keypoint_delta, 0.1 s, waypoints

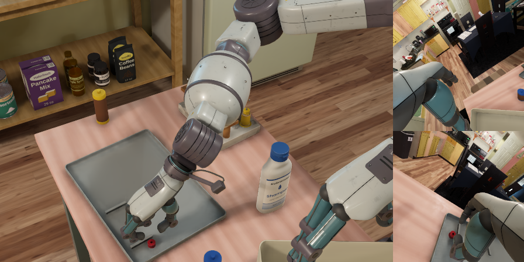R -90 962 689, -6 100 -2, -88 -6 -47, 18, tips 24 31 133, 26 83 135, 9 54 93. L 204 555 396, 0 100 0, 88 0 47, 119, tips 22 14 152, 30 -130 154, 6 -130 154. Base. Camera 1886, 1 68 73, 100 -2 0

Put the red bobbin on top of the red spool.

R499500499506501504498501500t500499500i500501500m500500499 L499500500500501500500501500 B500500500
